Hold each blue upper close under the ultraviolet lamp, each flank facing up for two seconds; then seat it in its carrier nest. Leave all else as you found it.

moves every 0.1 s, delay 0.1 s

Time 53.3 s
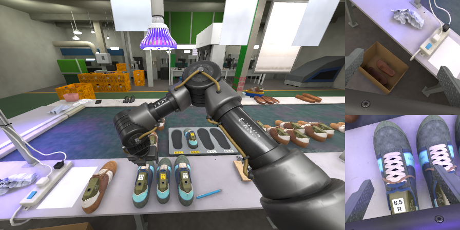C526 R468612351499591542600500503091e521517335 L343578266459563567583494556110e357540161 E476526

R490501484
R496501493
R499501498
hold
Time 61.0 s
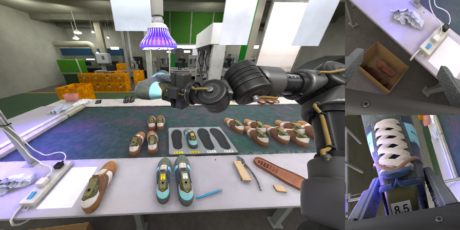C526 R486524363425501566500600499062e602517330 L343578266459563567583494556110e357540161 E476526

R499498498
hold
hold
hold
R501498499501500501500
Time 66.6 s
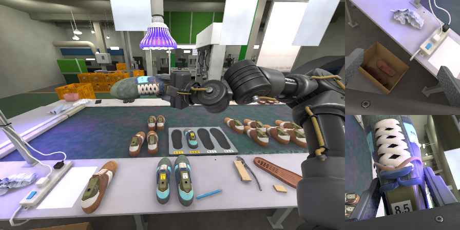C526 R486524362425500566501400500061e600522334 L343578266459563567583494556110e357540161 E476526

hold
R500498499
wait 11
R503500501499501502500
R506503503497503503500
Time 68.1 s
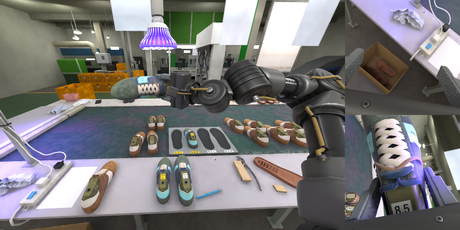C526 R486524362425500566500400500061e600522334 L343578266459563567583494556110e357540161 E476526

R511507506495505504500
R515511509493507505500
R520516513491509507500
R524518515489511508500e500491494
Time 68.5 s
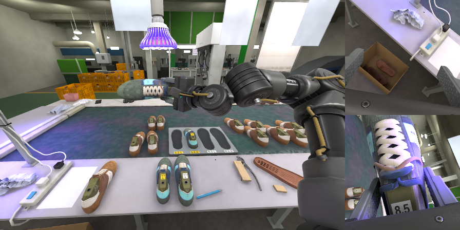C526 R491528366431502572506401509061e601522333 L343578266459563567583494556110e357540161 E476526

R526520516488512508500
R526520516487512508500
R526521516487512508500
R527521515488512508500
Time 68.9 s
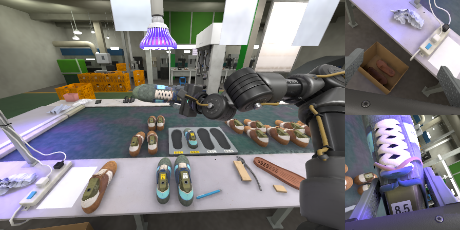C526 R502537373443509582520405524061e602519331 L343578266459563567583494556110e357540161 E476526

R528522515488512508500
R528522515488512508500
R528522516488512508500e503499497
R529522516488512508500e504500496
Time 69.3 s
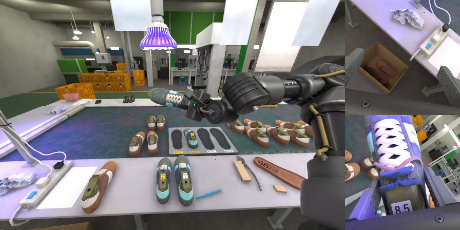C526 R513547379456518588536414536061e602518330 L343578266459563567583494556110e357540161 E476526

R530522516488512508500e507500494
R530523515488512508500e510501494
R530522514488512508500
R531523514488512508500
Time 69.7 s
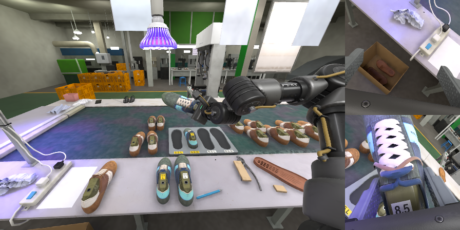C526 R525557386469530590552426543061e605519328 L343578266459563567583494556110e357540161 E476526

R531523515488512508500
R532524515488512508500
R531523515488511508500
R531523514489511508500
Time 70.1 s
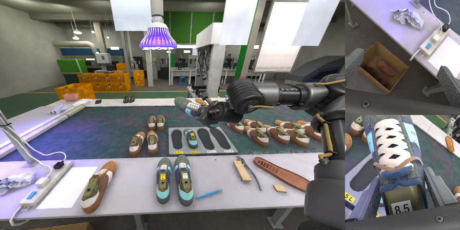C526 R538568392481544588567441545061e611524328 L343578266459563567583494556110e357540160 E476526

R532523514489512508500e513513495
R533523514488512508500
R533523514488512508500
R534524514489512508500
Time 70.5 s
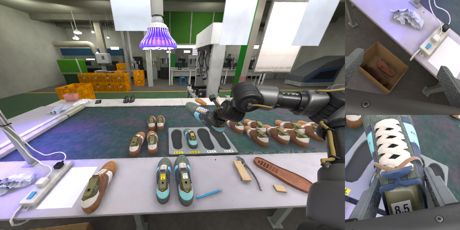C526 R552578399489558581580458542061e617531326 L343578266459563567583494556110e357540161 E476526

R534524514489512508500
R534524514488512508500
R535524514488512508500
R535524515489512508500
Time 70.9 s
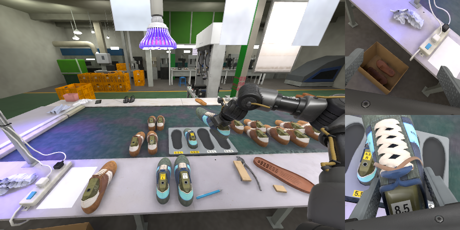C526 R566590405495571570591474533061e620537324 L343578266459563567583494556110e357540160 E476526

R536523515489512508500
R536524515489512508500
R537524515489512508500
R537524514489512507500
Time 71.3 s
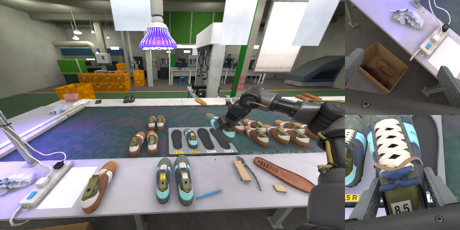C526 R581601412497582557598490520061e622541325 L343578266459563567583494556110e357540160 E476526

R533520513490510506500
R527517511492509505500
R519511507495507504500
R512505504497504502500
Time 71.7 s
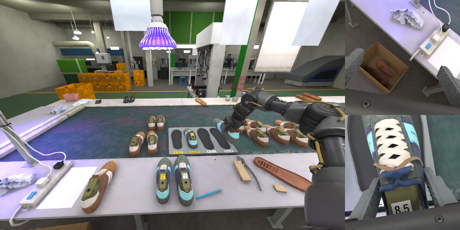C526 R594611417496589545600501506061e618544329 L343578266459563566583494556110e357540160 E476526

R506500501
hold
hold
hold
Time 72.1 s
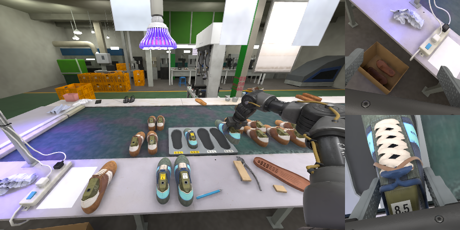C526 R596612418496590543600502504061e617544330 L343578266459563566583494556110e357540160 E476526

hold
R499500503
R499505508501501499500
R498512516501502498500
R497518524501502498500
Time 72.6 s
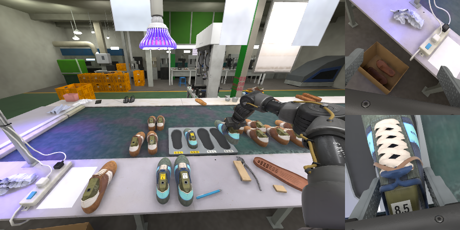C526 R596614421498590543600501503061e615545332 L343578266459563567583494556110e357540161 E476526

R497524528501502498500
R498528529501502497500
R499527524
R499525517
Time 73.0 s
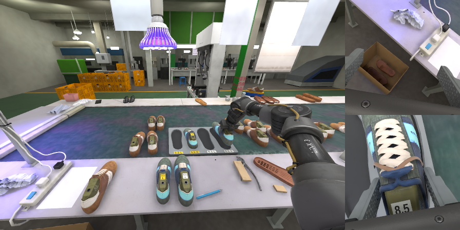C526 R595626432501590543600498501061e603550340 L343578266459563566583494556110e357540160 E476526

R500521510
R500517504
R500512501
R500509499
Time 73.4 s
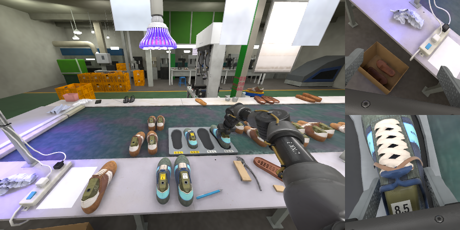C526 R595635436502590543600498501061e595557345 L343578266459563566583494556110e357540160 E476526

R500505499
R500503499500500500527
hold
R500500499
